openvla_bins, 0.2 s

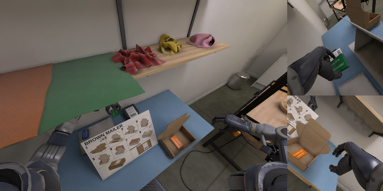R 449 186 580, -26 46 85, -62 -75 22, 36, tips 14 21 124, 23 72 125, 7 72 125, -10 40 66, -21 39 59. L -207 118 695, 4 75 66, -88 34 -34, 34, tips 15 -13 124, 16 -78 126, 6 -45 62, -10 -42 56, -22 -41 51. Base. Head 0 45. Camera 1592, 0 -71 -71

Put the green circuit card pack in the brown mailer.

128 128 128 128 128 128 95 128 128 128 128 128 128 128 128 128 128 128 128 128 128 128 163 117 137 133 120 126 50 128 128 128 128 128 128 128 128 128 128 128 128 128 128 128 128 128 128 128 128
